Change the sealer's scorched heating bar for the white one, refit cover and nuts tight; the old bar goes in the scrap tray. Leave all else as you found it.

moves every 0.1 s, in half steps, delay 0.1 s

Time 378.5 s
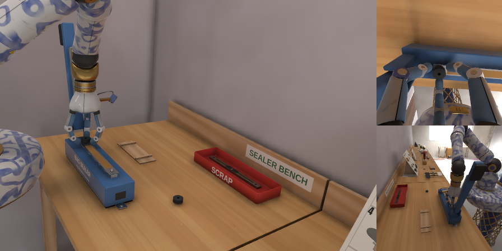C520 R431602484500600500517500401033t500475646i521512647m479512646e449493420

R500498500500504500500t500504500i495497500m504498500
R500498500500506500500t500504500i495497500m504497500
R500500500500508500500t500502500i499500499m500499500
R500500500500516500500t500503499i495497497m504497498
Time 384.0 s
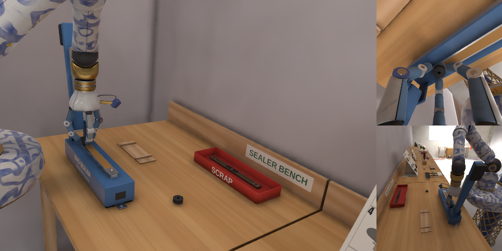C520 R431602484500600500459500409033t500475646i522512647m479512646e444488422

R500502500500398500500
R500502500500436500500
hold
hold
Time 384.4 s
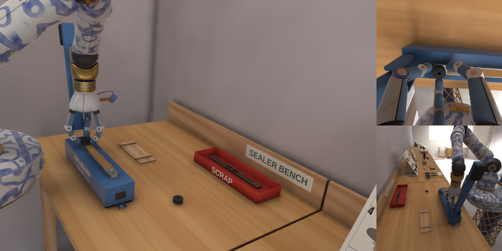C520 R431602484500600500517500401033t500475646i522512647m479512646e450494419

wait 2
R500498500500500500500
R500500500t500504500i495498499m504498500
R500500500500502500500
R500500500500504500500t500504500i495498500
R500500500500506500500t500504500i496498500m504498500
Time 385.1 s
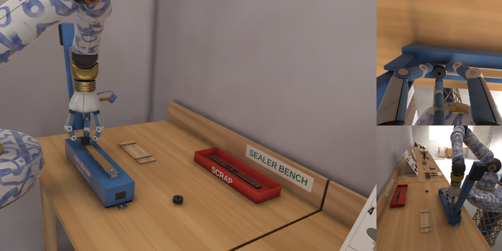C520 R431602484500600500517500401028t500477646i519511646m481511646e450494419

R500500500500506500500t500504500i499499500m500501500
R500500500500508500500t500504500i501500500
R500500500500532500500t500501499i496498498m504498498
R500500500500572500500t500504498i491495496m508494496
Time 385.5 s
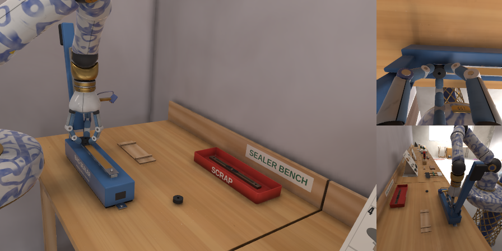C520 R431602484500600500512500401025t500481647i518510647m481511647e449493420

R500500500500598500500t500507497i487493494m512492495
R500500500500608500500t500508496m511494495
R500500500500610500500e471472517
R500500500498610500500t500507497
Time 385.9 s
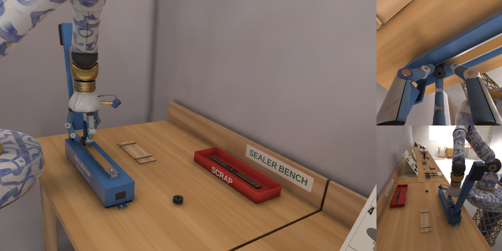C520 R431602484500600500449500414022t500481646i517509646m484510646e443487423

R500498500498608500500i488495495m509495496
R500498500500608500500i487495494
R500500498500608500500
R500500498500608500500
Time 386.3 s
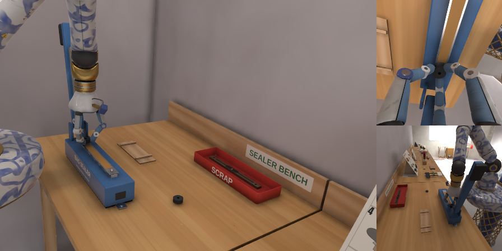C520 R431602484500600500402500479022t500481646i517509646m484510646e436481428

R500500500498608498500
R498500500498608500500
R498498500500608500500
R500498498500608500500
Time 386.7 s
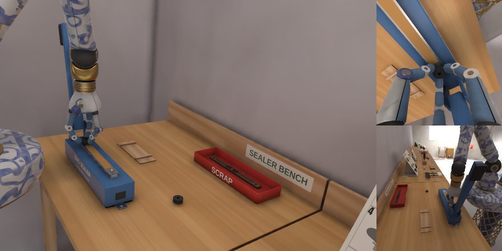C520 R431602484500600500418500557022t500481646i517509646m483509646e428477433

R500500500498608500500
R500500500498608500500e477492517
R498498500500608498500
R498500500500608498500
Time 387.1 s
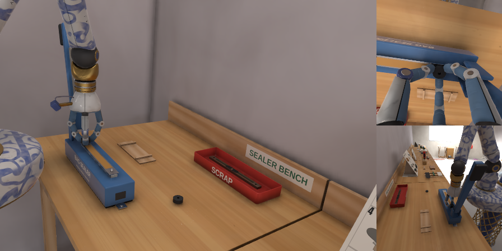C520 R431602484500600500486500599022t500481646i517509646m483509646e422474437

R500500500500608500500i488495495m511496496
R500498500500608500500
R500498500498584500500
R500500500500540500500
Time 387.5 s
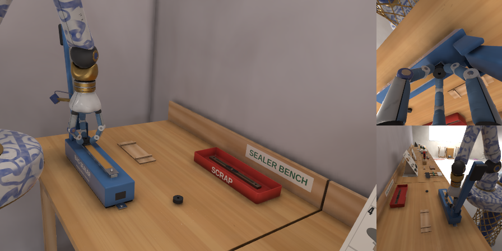C520 R431602484500600500563500578022t500481646i517509646m484510646e415472441

R500500500500510500500
hold
hold
hold
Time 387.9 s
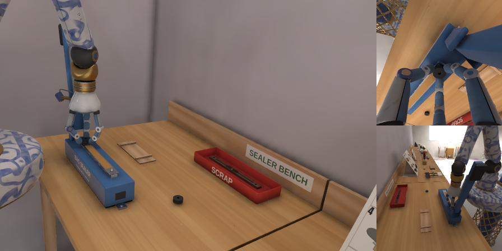C520 R431602484500600500576500565022t500481646i517509647m484510646e414472442

R500500500500498500500t500506498i491496496m508497497
R500500500500488500500t500502499i497499499m503499499
R500498500500452500500t500499500i501500500m499500500
R500498500500412500500t500499500i501501500m499501500
R500496500500394502500t500498500i502500500m499502500e529506479
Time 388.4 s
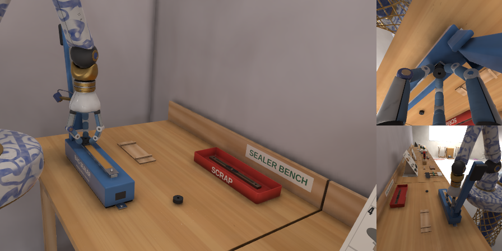C520 R431602484500600500564500577024t500480646i517510647m482510647e415472441

R500496500500390502500t500498500i502501500m499502500
R500498500502390502500t500496500i503501500m497502500
R500500500500390500500
R500500500500392500500t500498500
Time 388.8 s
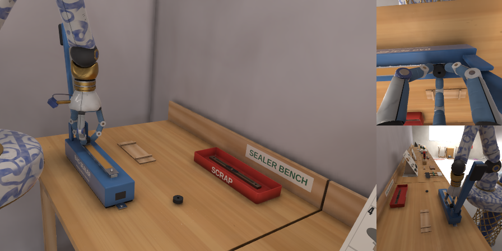C520 R431602484500600500488500599029t500478646i520511647m481512647e421474436

R500500500500390500500i501501500
R500500500500390500500
R500500500500390502500e539518474
R500500500500390502500
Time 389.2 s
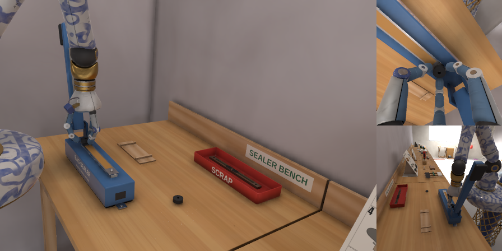C520 R431602484500600500418500558033t500476646i521512647m479513647e427476433

R500500500502390500500
R500500500502390500500
R500498500500392500500
R500498500500392500500t500499500e541532474
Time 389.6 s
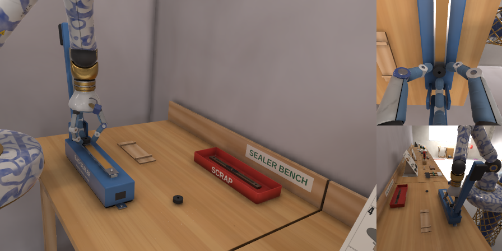C520 R431602484500600500402500478033t500476646i521512647m479513647e435481427

R500500500500390500500
R500502498500390500500
R500502500500392502500
R500504500500390502500
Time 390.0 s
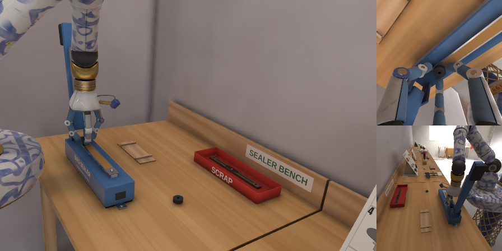C520 R431602484500600500450500414033t500475646i522512647m479513647e444488422

R500504500502398500500
R498502500502436500500
R500500500500478500500
hold
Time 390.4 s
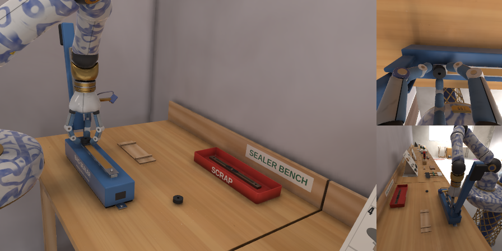C520 R431602484500600500516500401033t500475646i522512647m479513647e450494419

hold
hold
hold
R500500498500502500500t500505500i495497500m505497500
R500500498500504500500
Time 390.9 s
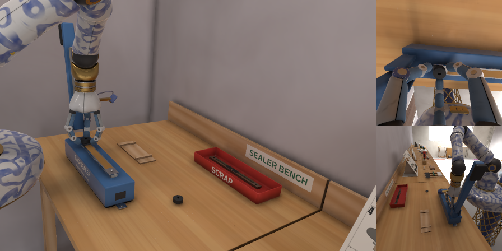C520 R431602484500600500517500401033t500475646i521512647m479513647e450494419

R500500498500504500500i495497499
R500498500500504500500t500505500i494497499
R500498500500508500500t500500501m500499499
R500500500500516500500t500503499i496498498m505496498
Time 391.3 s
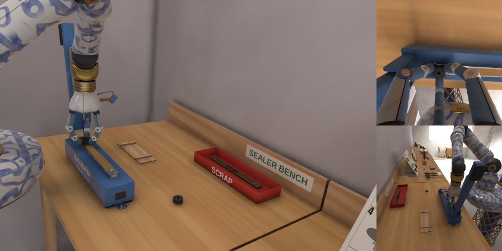C520 R431602484500600500514500401024t500479647i517510647m482511647e449494419

R498500500500550500500t500506497i492496496m510494495
R498500500500588500500e479474515
R500500500500606500500t500506497i491496496m509494496
R500500500498608500500t500507497i490495495m509493496
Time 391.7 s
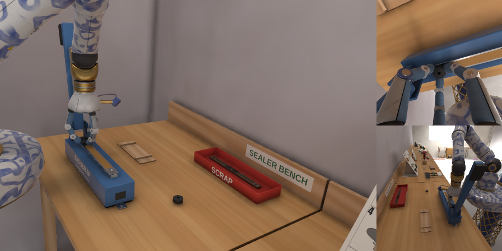C520 R431602484500600500467500406022t500480647i517509647m484510647e447490421

R500498500498608500500i489495495m510493495
R500498500500610500500t500508496i488495494
R500498498500608498500m511493494
R500498500498608498500
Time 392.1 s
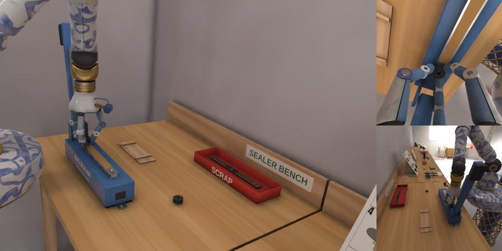C520 R431602484500600500408500460022t500480646i516509646m484510647e439483426

R500498500498608500500i489495495e469480519
R500498498500610500500
R500498498500608500500
R500498498500608500500
